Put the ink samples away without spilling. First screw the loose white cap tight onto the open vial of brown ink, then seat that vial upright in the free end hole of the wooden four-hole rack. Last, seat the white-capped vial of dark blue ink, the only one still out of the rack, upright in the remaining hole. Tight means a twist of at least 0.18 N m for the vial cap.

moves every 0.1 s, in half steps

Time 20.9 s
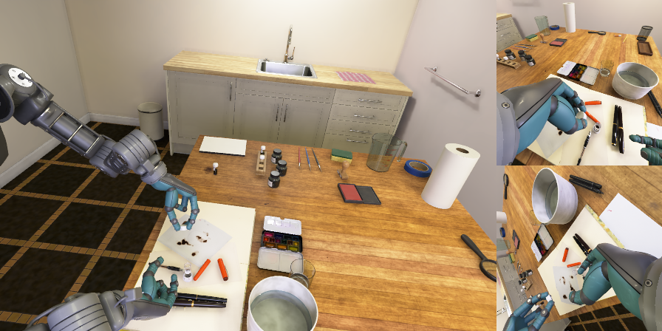C533 R468645355509508599551585488025t514519624i516575625m506544574r490540566e372626262 L471641386511587451418480447012t515467624i525441626m506439625r490457555e399640459

R487506488491498463500 L499508475525500506500e545456488
R487506488491498463500 L500508477525500506500e544452486
R487506488491498463500 L502506476525502506500e543450483
R487508488491498463500 L501508474525502506500e539450480
R487506488491498463500 L501508474525502506500e537450474
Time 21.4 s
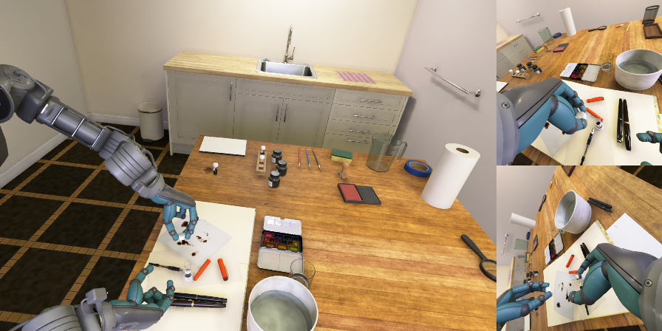C533 R465647351511514598578559483025t514519624i516575625m506544574r490540566e363625258 L470643379506597475418490444012t515467624i525441626m506439625r490457555e410628454

R489506487491498463500 L500508477525502506500e534450471
R489506487491498463500 L500510477524502506500e529452468
R487506488491498463500 L500512477523502505500e526452465
R487508488491498463500 L503516480518500504500e519460470
R487508488493498462500 L505522485514500503500e515466478
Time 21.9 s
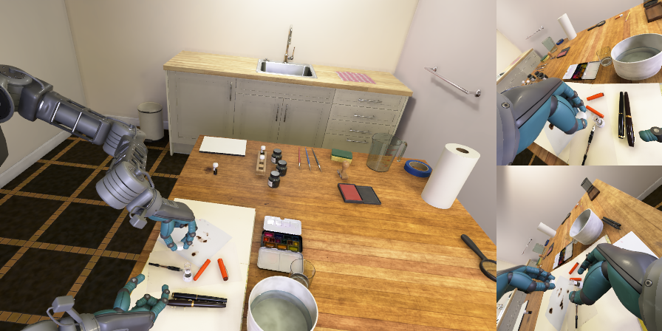C533 R462649348514519597594528481025t514519624i516575625m506544574r490540566e357623255 L471646374502600496417499444012t515467624i525441626m506439625r490457555e417616446

R490506489492498465500e482500496 L506526492510500503500e510478486
R492506488491498469500e464540517 L507528495t503486496e504494492
R491506493494498477500 L506526498
R492504496496500482500 L504520499
R497502497498500488500 L504510499
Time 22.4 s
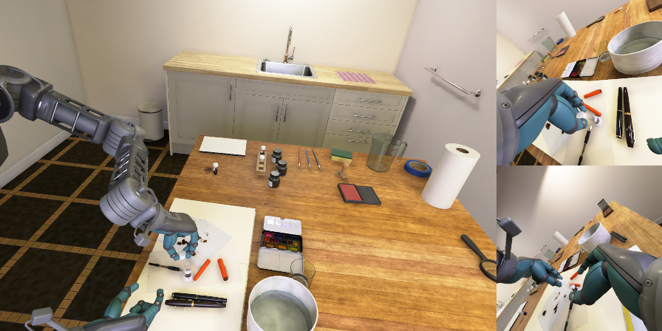C533 R459651345518520596598505481025t514519624i516575625m506544574r490540566e349630258 L472653373500600500417500444012t516467624i525441626m506439625r490457555e418614444

R499500498 L502504499
R499500498499500498500
R500500500
hold
hold
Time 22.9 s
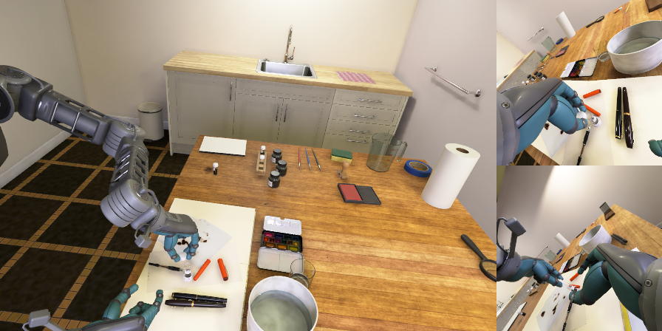C533 R459651345518521596598500481025t514519624i516575625m506544574r490540566e347633260 L472653373500600500417500444012t517467624i525441626m506440625r490457555e418614444

hold
Rt500498501i500503501m500500503
Rt500489502i501512502m500500517
Rt500479501i504522501m499517539
Rt501474498i504524498m499551546 Lt500486495m499505498
Rt501480497i506518497m501556533
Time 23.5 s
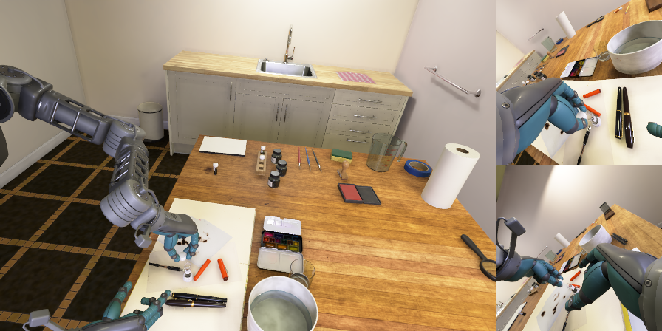C533 R459651345518521596598500481065t515499626i519597627m505561615r490540566e347633260 L472653373500600500417500444012t516467624i525441626m506439625r490457555e418614444

Ri505509497m502538511
Rm501520500
hold
hold
L502502499
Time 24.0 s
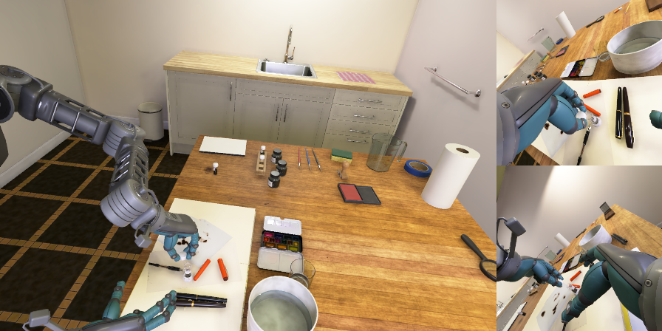C533 R459651345518521596598500481096t515488623i524606624m506606626r490540566e347633260 L472653373500600500417500444011t516467624i524441626m505439625r490457555e418614444

L504506499
L504508499
L504508501
L506510500
L506510500
